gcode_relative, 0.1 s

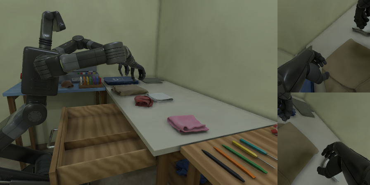R 620 -110 932, 10 2 -99, 98 18 10, 40, tips 15 19 124, 21 74 125, 4 74 126, -13 75 122, -27 76 109. L 621 110 934, 11 -2 -99, -98 17 -11, 25, tips 15 -27 124, 21 -67 125, 4 -67 125, -12 -67 122, -28 -69 109. Base. Camera 54 -1095 1139, 49 83 -26, 86 -50 4

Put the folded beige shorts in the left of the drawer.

T1 G91 G1 X9.6 Y4.9 Z-2.8 A0.1 B1.1 C-0.5 S41.1
T1 M100 (thumb) 0.0 -1.1 0.0
T1 M100 (ring) 0.2 1.3 0.0
T2 G91 G1 X11.6 Y3.5 Z-2.8 A0.1 B1.1 C0.0 S31.5
T2 M100 (thumb) 0.1 4.9 0.0
T2 M100 (index) 0.0 -3.9 0.0
T2 M100 (middle) 0.0 -4.7 -0.1
T2 M100 (ring) 0.0 -4.9 0.0
T2 M100 (little) -0.1 -5.1 0.1
